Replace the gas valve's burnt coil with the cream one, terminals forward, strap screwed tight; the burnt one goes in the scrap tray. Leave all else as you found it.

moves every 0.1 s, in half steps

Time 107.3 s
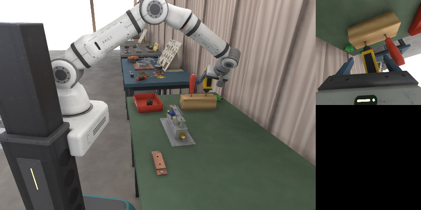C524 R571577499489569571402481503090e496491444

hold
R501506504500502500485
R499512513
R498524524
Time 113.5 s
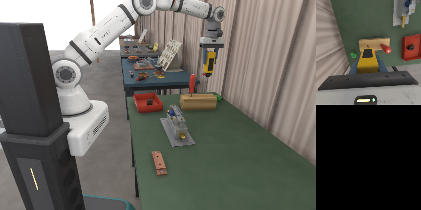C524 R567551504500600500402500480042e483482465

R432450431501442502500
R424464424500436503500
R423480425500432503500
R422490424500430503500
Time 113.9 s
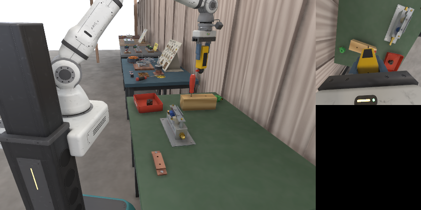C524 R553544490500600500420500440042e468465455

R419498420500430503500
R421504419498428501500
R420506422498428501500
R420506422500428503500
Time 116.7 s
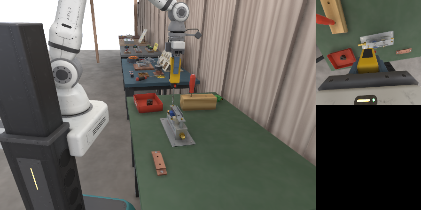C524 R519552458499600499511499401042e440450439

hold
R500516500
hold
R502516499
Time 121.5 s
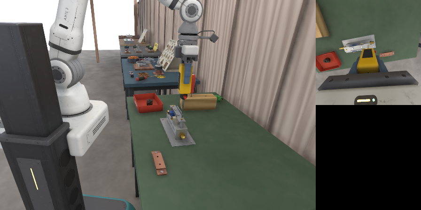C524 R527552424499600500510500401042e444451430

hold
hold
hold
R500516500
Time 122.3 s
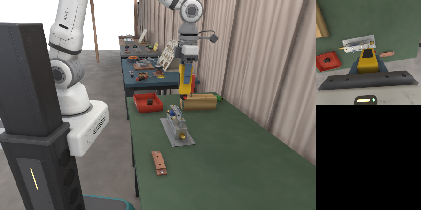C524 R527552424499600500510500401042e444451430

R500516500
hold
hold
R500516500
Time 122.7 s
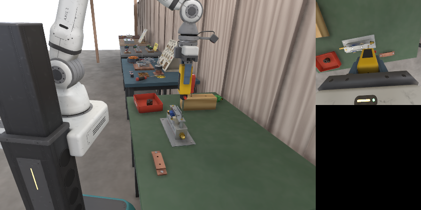C524 R527553424499600500510500401042e444451430

hold
hold
R500516500
hold
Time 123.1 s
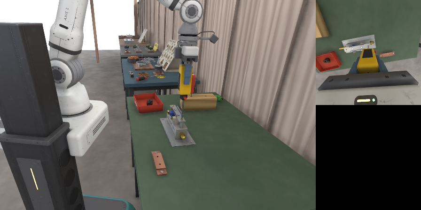C524 R527553424499600500510500401042e444451430

hold
hold
hold
hold
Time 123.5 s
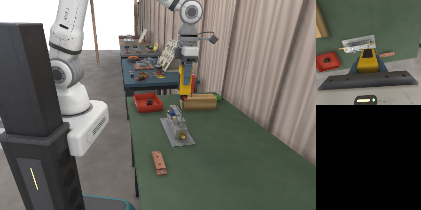C524 R527553424499600500510500401042e445451430

hold
hold
hold
hold
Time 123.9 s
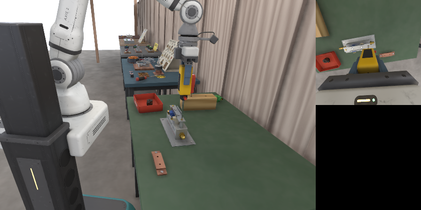C524 R527553424499600500511500401042e445451430

hold
R500514500
R498516501
R498516501
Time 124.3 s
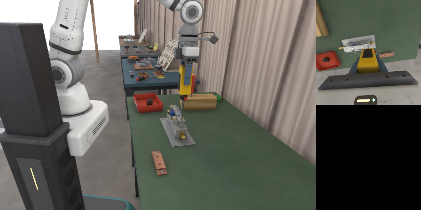C524 R527553424499600500512500401042e445451430

hold
hold
R500512500
R500504500498502501500
R501490502500500500500
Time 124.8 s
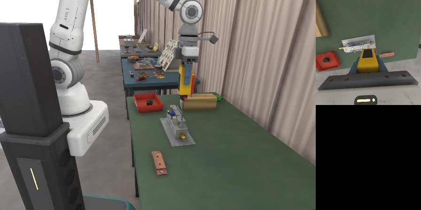C524 R527553424499600500512500401042e445451430

R504474509
R519470536500500500500
R533478565
R547500587
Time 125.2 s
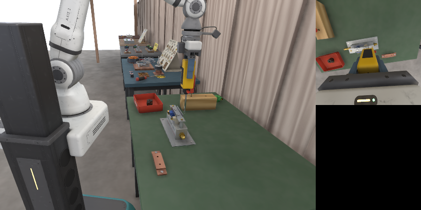C524 R531549433499600500512500401042e446451432

R553506595
R551506597
R551504597
R551506597
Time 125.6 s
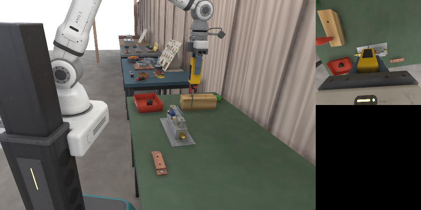C524 R542551453499600500512500401042e456456438

R551506597
R551506597502498499500
R551506597
R551506597
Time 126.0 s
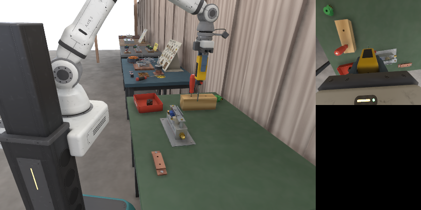C524 R551552470498600500513500401042e466462447

R551506597499500498500
R554506597
R553506595
R550506595
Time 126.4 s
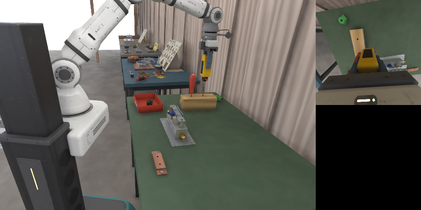C524 R562554493499600499513499401042e477473457

R545506589
R536504570
R526502545
R513498521
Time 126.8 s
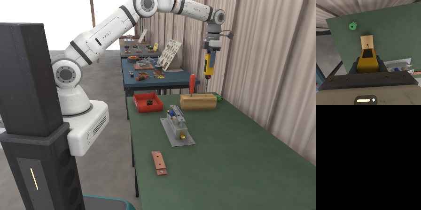C524 R569556506499600499513499401042e485485466

hold
hold
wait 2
R500502500
R500508500500498500500
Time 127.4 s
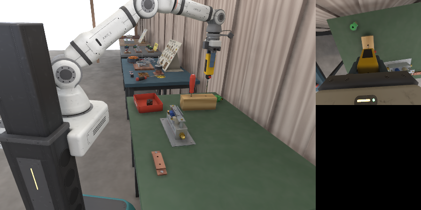C524 R569556506499600499513500401042e486486466

R500522500
R500536500
R500550500
R500556500
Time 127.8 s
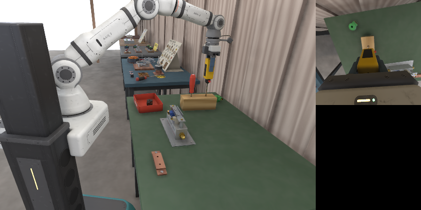C524 R569563506499600499514500401042e487488467

R500556500
R500552500
R500536500
R500522500502500499524
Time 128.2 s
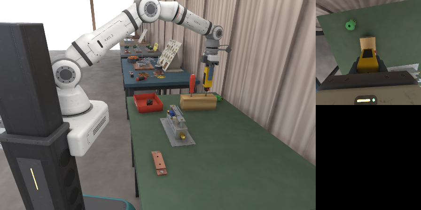C524 R569574506499600499514499401042e488490468

R500510500
hold
hold
hold
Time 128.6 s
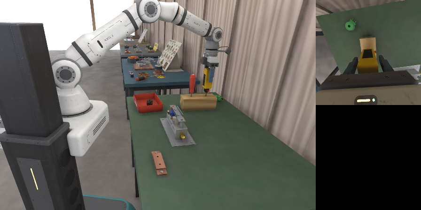C524 R569575506499600500514500401063e488490468

hold
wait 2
R500486500
R499468498
R496440498
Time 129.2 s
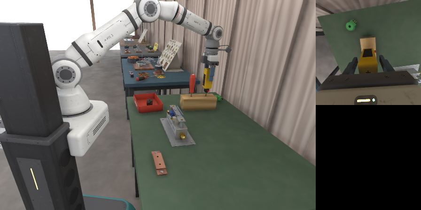C524 R569572506499600500514500401066e488490467

R493424498502500493500
R482426493511500477500
R467438485519500461500
R452446478524498448500
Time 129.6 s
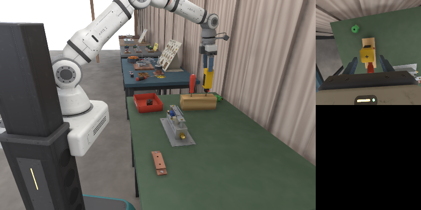C524 R566559505514599507514505401066e477475462

R448454476526498444500
R455466483521500455500
R469478488516500468500
R486490495508500484500
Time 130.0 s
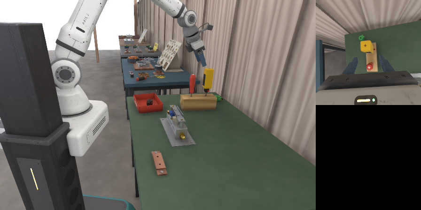C524 R557550501544587521517515403066e456458453

hold
hold
hold
hold
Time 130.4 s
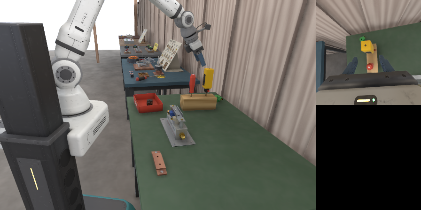C524 R557550501546586522518516403066e454457452

hold
hold
hold
hold
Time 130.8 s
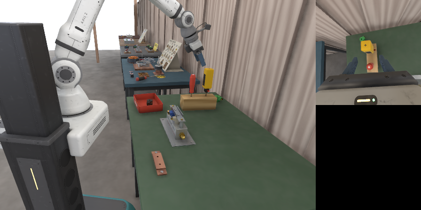C524 R557550501546586522517516403066e454457452

hold
hold
hold
hold
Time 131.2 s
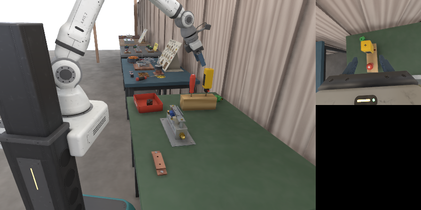C524 R557550500546586522517516403066e454457452

done
